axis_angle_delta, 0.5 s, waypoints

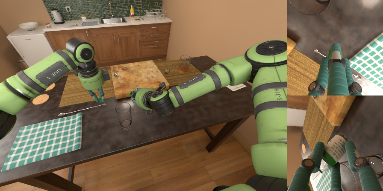R 539 -104 201, 80 19 -56, -19 -81 -56, 36. L 551 62 220, 7 -2 -100, -94 34 -7, 20. Camera 129 -22 605, 69 -20 -69, -27 -96 0

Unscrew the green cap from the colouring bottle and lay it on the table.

right position: -0.1 2.5 -0.7; rotation: -0.95 0.06 0.30 16.2; gripper: 3.1
left position: 0.5 5.8 -10.0; rotation: 0.16 0.40 -0.90 7.3; gripper: 1.2
